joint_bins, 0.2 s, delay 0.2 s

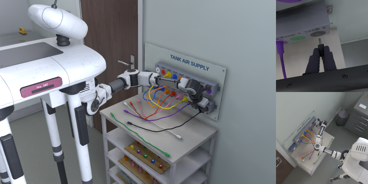R joints -18 89 85 94 -59 -87 -76, 830 -261 151, 52 1 -86, 1 -100 0, 12. Torso joints 658. Base. Camera -256 -932 924, 59 66 -47, 75 -66 0

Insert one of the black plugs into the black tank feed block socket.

128 128 128 126 128 129 130 1 128 128 128 128
